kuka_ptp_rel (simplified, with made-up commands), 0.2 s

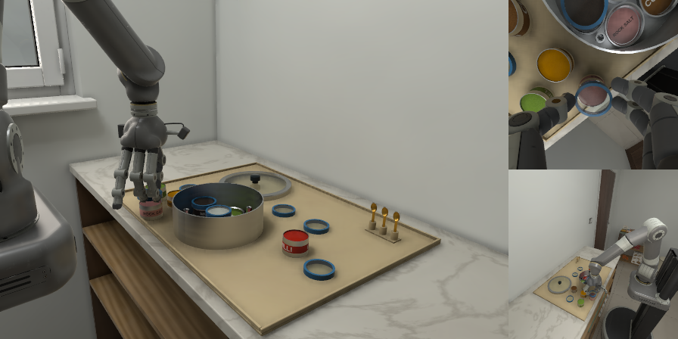R joints -68 22 -39 123 8 48 141, 420 235 943, -1 -1 -100, -75 -66 2, 54, tips 0 -39 176, 30 34 177, 0 38 178, -30 106 171. Torso joints 761. Base. Camera 25 -630 1300, 61 73 -32, 77 -64 1

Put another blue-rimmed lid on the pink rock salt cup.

PTP_REL {A1 0.14, A2 0.73, A3 0.49, A4 -0.18, A5 0.55, A6 -0.40, A7 -0.47}
GRIP(39.2)
